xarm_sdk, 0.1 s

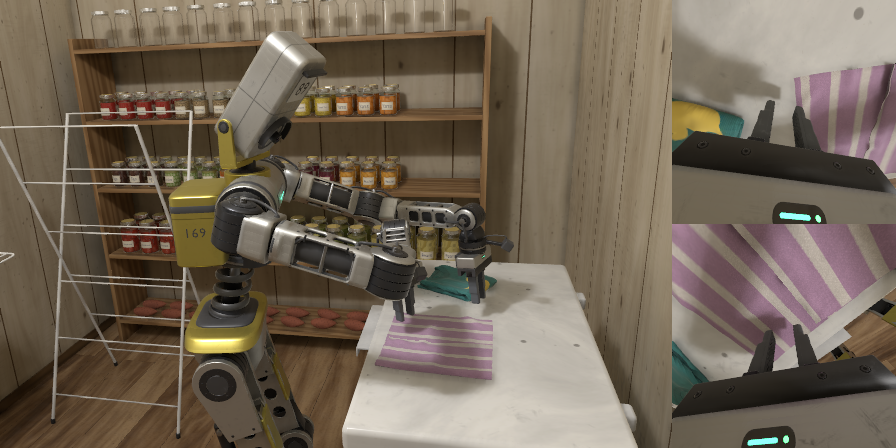R 390 5 904, 10 3 -99, -75 -66 -9, 27. L 584 80 906, 11 -7 -99, -57 -82 0, 27. Base. Camera 253 -1268 1535, -2 95 -30, 100 0 -4
right.set_servo_cartesian([389.7, 5.0, 904.0, -174.6, -2.6, -48.7])
right.set_gripper_position(206)
left.set_servo_cartesian([584.3, 80.5, 905.8, -179.7, -7.8, -34.8])
left.set_gripper_position(205)
base.move(0.0, 0.0, 0.0)

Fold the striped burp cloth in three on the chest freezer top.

right.set_servo_cartesian([392.4, 32.0, 900.0, -175.6, -3.7, -40.1])
left.set_servo_cartesian([585.5, 74.3, 900.7, -179.8, -7.7, -29.9])
